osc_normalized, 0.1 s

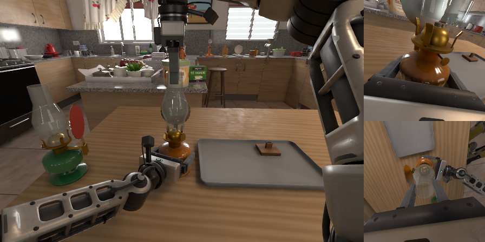R 473 -316 1094, 0 0 -100, -78 63 0, 42. L 479 -320 855, 47 -87 -17, -88 -47 -1, 99. Base. Head -38 25. Camera 113 -57 1177, 71 -56 -42, -62 -79 0

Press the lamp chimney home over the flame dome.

[-0.004, 0.004, -0.016, 0.000, 0.000, 0.000, 0.49, 0.000, 0.000, 0.000, 0.000, 0.000, 0.000, -0.64, 0.000, 0.000, 0.000, 0.000, 0.000]
